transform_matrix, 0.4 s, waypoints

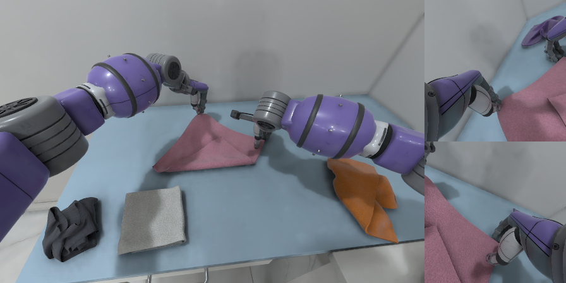R 590 -206 839, 0 0 -100, 89 -46 0, 37, tips 15 21 125, 21 73 125, 4 73 125, -13 73 122. L 708 -18 889, 5 -5 -100, -76 65 -7, 0, tips 13 -40 124, 20 -50 126, 5 -48 124, -13 -47 121. Base. Head -6 46. Camera 179 -8 1271, 69 -7 -72, -10 -100 0
right matrix: 0.463 0.886 0.003 0.590 0.886 -0.463 0.001 -0.206 0.002 0.002 -1.000 0.839; gripper: 0.037; thumb: 0.015 0.021 0.125; index: 0.021 0.073 0.125; middle: 0.004 0.073 0.125; ring: -0.013 0.073 0.122
left matrix: -0.649 -0.759 0.047 0.708 -0.761 0.648 -0.046 -0.018 0.005 -0.065 -0.998 0.889; gripper: 0.000; thumb: 0.013 -0.040 0.124; index: 0.020 -0.050 0.126; middle: 0.005 -0.048 0.124; ring: -0.013 -0.047 0.121
base: 0.000 0.000 0.000
head: -0.098 0.801

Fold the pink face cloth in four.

right matrix: 0.456 0.890 0.009 0.590 0.890 -0.456 -0.007 -0.205 -0.002 0.011 -1.000 0.838; gripper: 0.038; ring: -0.013 0.073 0.121
left matrix: -0.642 -0.765 0.041 0.708 -0.766 0.641 -0.040 -0.018 0.004 -0.057 -0.998 0.889; thumb: 0.019 -0.070 0.108; index: 0.019 -0.030 0.116; middle: 0.005 -0.040 0.120; ring: -0.013 -0.048 0.121
base: -0.001 0.000 0.000
head: -0.100 0.801
